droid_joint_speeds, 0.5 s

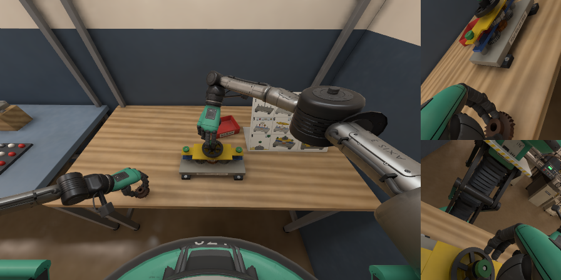R joints 84 5 -95 46 120 -101 -123, 463 -9 183, -1 1 -100, -97 26 1, 35, tips 15 22 124, 24 72 125, 6 72 126, -10 41 66, -22 40 59. L joints 87 92 -130 127 45 -20 20, 311 277 63, 0 0 -100, -81 59 0, 20, tips 15 -28 124, 24 -63 125, 6 -63 126, -10 -43 56, -22 -41 51. Torso joints 370. Base. Head 0 47. Camera 90 0 606, 66 0 -75, 0 -100 0

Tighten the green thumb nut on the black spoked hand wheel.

[-0.04, -0.16, -0.04, -0.21, -0.12, -0.12, -0.32, 0.63, 0.000, 0.000, 0.000, 0.000, 0.000, 0.000, 0.000, 0.000, 0.000, 0.000, 0.000, 0.000, 0.000, 0.000, 0.000, 0.00, 0.00, 0.00, 0.00, 0.00, 0.00, 0.00, 0.94, 0.000, 0.000, 0.000, 0.000, 0.000, 0.000, 0.000, 0.000, 0.000, 0.000, 0.000, 0.000, 0.000, 0.000, 0.000, 0.000, 0.000, 0.000, 0.000, 0.00, 0.00]
